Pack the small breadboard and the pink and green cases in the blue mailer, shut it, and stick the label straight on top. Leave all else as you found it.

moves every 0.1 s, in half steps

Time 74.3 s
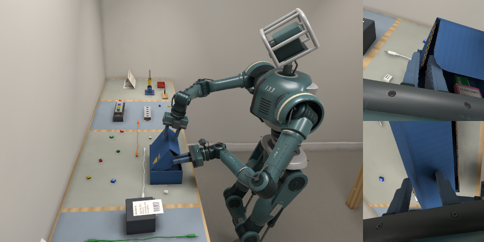C528 R497680548476597497596524513041e535639620 L503691524403521486486498599014e587672464

R496506503500500500500 L570482488507496499500
R496508503500500500497 L550482466514492499500
R498524504 L522480439523486496500
R502540505502500505495 L499482422530484496500
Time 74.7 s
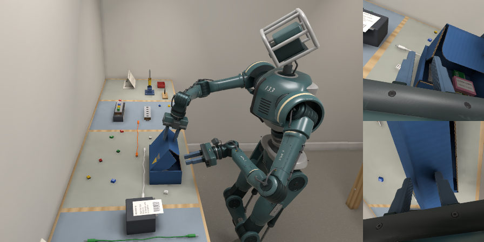C528 R497681548477597496596524513038e536640620 L515687518404524483480488597028e594671457

R503544506500500516500 L491486420532484495500
R509542505498500524500e507520529 L490490426532484495500
R511538506497500530500e509522530 L491492438531482497500
R513534505498500533500e511524526 L492496448531482497500
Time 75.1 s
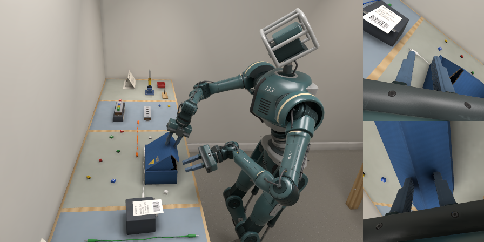C528 R499689548462592495591539512034e537645625 L513684502408531478467465588028e601665449

R513532505498498533500 L492500457532482495500
R511532504497498530500 L492502461532482495500
R511534504497500526500 L493504462532482495500
R510538503497500521500 L493502462530484496500
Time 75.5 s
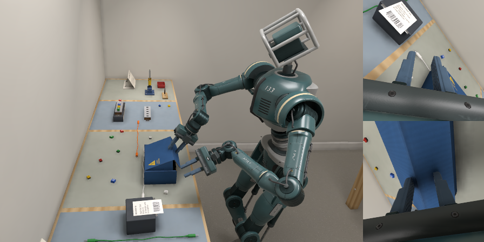C528 R502696549442581492581558510034e540650629 L511684493412540475455447572028e604662445

R505536503500498513500 L492502464531484497500
R504528502502498505505 L492502464532482495500
R504516502502500488500 L492502464532482495500
R505506503504502472511 L492502464531484497500e509480484
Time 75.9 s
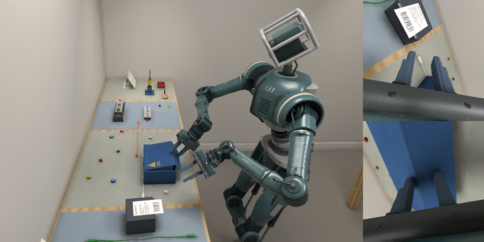C528 R504702549440580492579560511034e541653629 L510684485416549475446433550028e606660443

R506498501506502464500 L492502464531484497500
R511498501505500462522 L492502464532484495500
R515498501504500463500 L494502465532484495500
R517500502502500467524 L493502462531482497500
